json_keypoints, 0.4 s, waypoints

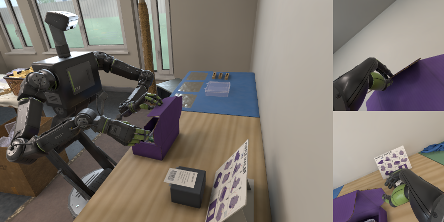R 585 -210 218, 36 76 -54, 90 -43 -1, 22, tips 15 28 124, 23 65 125, 6 65 126, -10 40 66, -21 39 59. L 546 9 222, 97 0 -23, -23 0 -97, 2, tips 15 -42 124, 21 -59 127, 2 -60 126, -10 -43 56, -22 -42 51. Base. Camera 971 -785 658, -39 80 -46, 91 40 -8
{"right": {"points": [542.4, -300.9, 282.7, 566.1, -200.6, 217.8, 604.2, -218.7, 217.4], "thumb": [14.8, 28.1, 124.4], "index": [23.4, 65.4, 125.0], "middle": [6.1, 65.1, 125.8], "ring": [-9.8, 40.4, 66.4], "little": [-21.5, 38.8, 59.2]}, "left": {"points": [428.7, 9.0, 249.7, 543.0, 9.5, 211.3, 548.1, 9.4, 233.0], "thumb": [14.9, -42.4, 123.9], "index": [21.1, -59.1, 127.3], "middle": [1.8, -60.3, 126.1], "ring": [-10.0, -43.3, 55.5], "little": [-21.9, -41.9, 50.7]}, "base": [0.0, 0.0, 0.000]}

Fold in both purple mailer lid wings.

{"right": {"points": [545.0, -300.1, 283.3, 567.8, -200.7, 216.7, 606.1, -218.7, 216.4], "thumb": [14.6, 28.7, 123.8], "index": [23.6, 66.1, 125.8], "middle": [6.1, 65.0, 125.8], "ring": [-9.8, 40.4, 66.6], "little": [-21.2, 38.8, 59.3]}, "left": {"points": [432.6, 9.9, 254.4, 541.3, 10.1, 198.2, 554.4, 10.1, 243.2], "thumb": [14.8, -26.7, 124.1], "index": [20.5, -71.7, 126.3], "middle": [2.0, -73.7, 125.6], "ring": [-10.0, -40.8, 58.5], "little": [-21.4, -39.9, 52.7]}, "base": [0.3, -0.1, 0.000]}
